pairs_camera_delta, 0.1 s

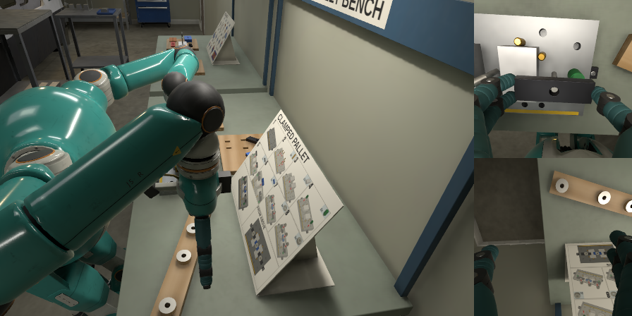R -58 135 515, -3 83 56, -17 -56 81, 126, tips 0 -75 146, 12 74 147, -12 74 147. L -166 -11 995, 2 82 57, 17 56 -81, 87, tips 0 53 145, 12 -50 147, -12 -51 147. Base. Camera 663, 3 -83 -56

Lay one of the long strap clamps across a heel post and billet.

R: position x=+0 y=+0 z=+0 index index_x=+0 index_y=+0 index_z=+0 middle middle_x=+0 middle_y=+0 middle_z=+0 | L: position x=+0 y=+4 z=+3 grip=-15 thumb thumb_x=+0 thumb_y=-14 thumb_z=+0 index index_x=+0 index_y=+12 index_z=+0 middle middle_x=+0 middle_y=+10 middle_z=+0 | base forward=+0 left=+0 turn_left=+0.0
